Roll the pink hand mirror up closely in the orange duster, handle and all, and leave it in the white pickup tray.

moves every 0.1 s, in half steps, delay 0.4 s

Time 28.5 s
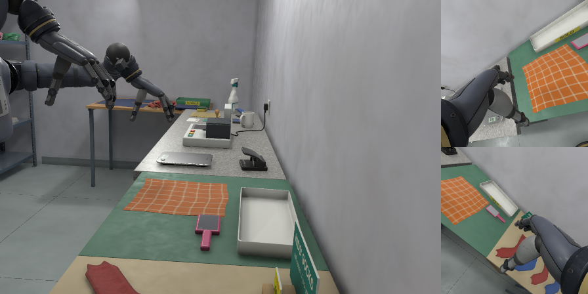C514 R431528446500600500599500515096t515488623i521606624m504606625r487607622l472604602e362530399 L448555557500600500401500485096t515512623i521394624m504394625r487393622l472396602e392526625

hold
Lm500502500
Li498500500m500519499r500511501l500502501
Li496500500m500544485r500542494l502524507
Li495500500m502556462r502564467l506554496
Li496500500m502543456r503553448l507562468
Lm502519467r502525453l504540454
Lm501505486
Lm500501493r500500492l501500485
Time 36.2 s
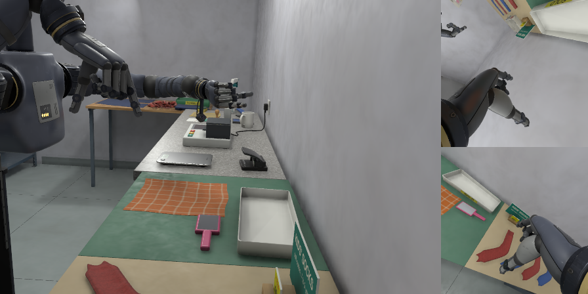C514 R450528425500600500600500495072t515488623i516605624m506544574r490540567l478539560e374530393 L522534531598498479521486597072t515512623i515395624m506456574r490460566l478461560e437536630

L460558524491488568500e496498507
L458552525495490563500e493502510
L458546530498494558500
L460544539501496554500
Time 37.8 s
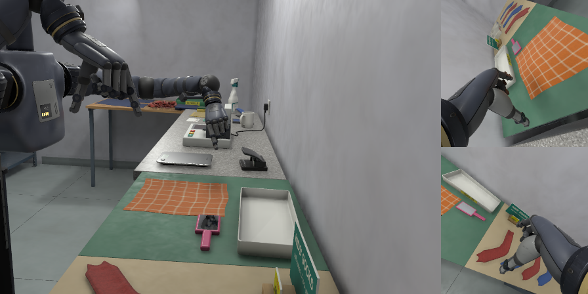C514 R450528425500600500600500495072t515488623i516605624m506544574r490540567l478539560e373530393 L502576572523597497498503600072t515512623i515395624m506456574r490460566l478461560e429539641

hold
hold
R502502501t500501500i500499500
R509510511t500509501i499491501
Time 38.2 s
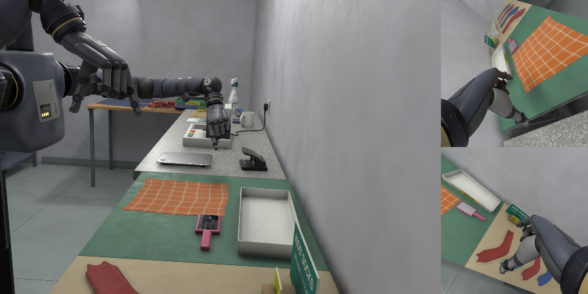C514 R450528425500600500600500495072t515488623i516605624m506544574r490540567l478539560e373530393 L502578578521598497501503600072t515512623i515395624m506456574r490460566l478461560e428539643

R523522523t500511501i499489501
R539540540t500508501
R552554552t500506500i500495500
R558560558t500507501i500493501r500500499l501500499
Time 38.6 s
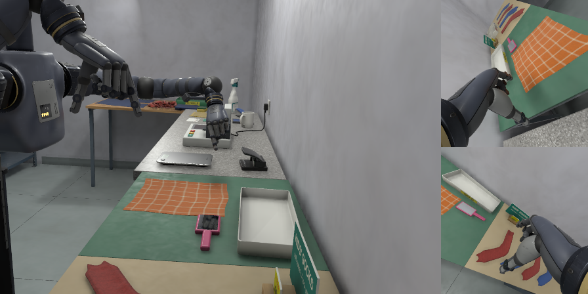C514 R451529425500600500600500495070t515489623i516604624m506544574r490540567l478539560e373530393 L502578578521598498501502600072t515512623i515395624m506456574r490460566l478461560e428539643

R562560561501498498500t500503500i500498500
R561562563
R559562562
R560562561
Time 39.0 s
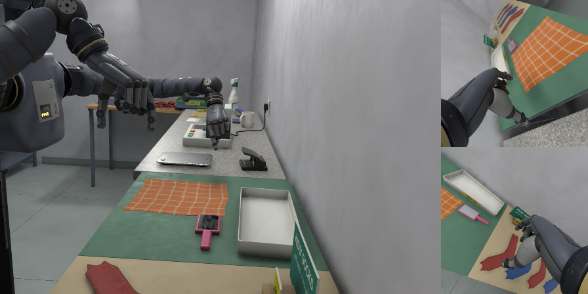C514 R459538434500600500600500495054t515499624i515593625m506544574r490540567l478539560e381534394 L502578578521598498501502600072t515512623i515395624m506456574r490460566l478461560e428539643

R560562561i500501500
R560562561
R560562561499498498500
R558564560
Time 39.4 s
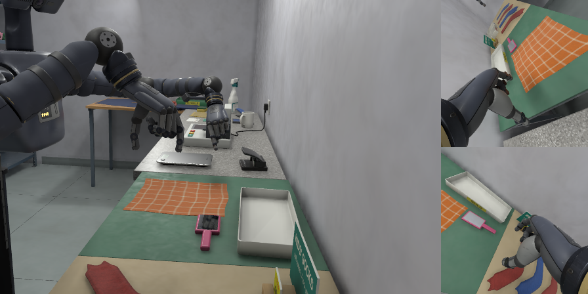C514 R472551448500600500600500496051t515502624i515592625m506544574r490540566l479539559e394541400 L502578578521598498501502600072t515512623i515395624m506456574r490460566l478461560e428539642

R553568556
R549572549
R542576541
R533580532
